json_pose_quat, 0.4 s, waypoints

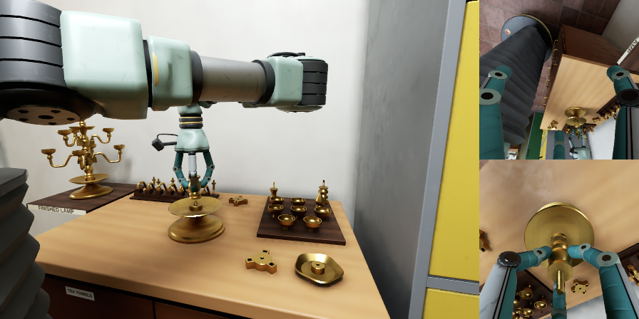R 310 -435 1028, 0 0 -100, 96 -28 -1, 27, tips 0 -20 146, 19 11 146, -19 11 146. L 430 73 1153, -14 -28 -95, 99 4 -15, 142, tips 0 82 147, 71 -41 147, -71 -41 147. Base. Camera -272 -296 1198, 89 -42 -18, -43 -90 -2
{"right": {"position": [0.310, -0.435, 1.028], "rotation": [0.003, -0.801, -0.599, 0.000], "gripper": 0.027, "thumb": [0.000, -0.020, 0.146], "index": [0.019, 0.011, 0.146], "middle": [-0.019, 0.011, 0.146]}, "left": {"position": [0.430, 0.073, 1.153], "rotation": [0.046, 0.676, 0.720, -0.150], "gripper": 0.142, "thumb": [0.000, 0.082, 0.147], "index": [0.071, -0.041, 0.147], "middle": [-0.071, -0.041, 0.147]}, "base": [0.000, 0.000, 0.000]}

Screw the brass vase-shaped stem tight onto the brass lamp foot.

{"right": {"position": [0.310, -0.435, 1.016], "rotation": [0.003, -0.803, -0.596, 0.003], "gripper": 0.013, "thumb": [0.000, -0.001, 0.136], "index": [-0.008, -0.004, 0.129], "middle": [0.007, -0.004, 0.129]}, "left": {"position": [0.429, 0.073, 1.153]}}
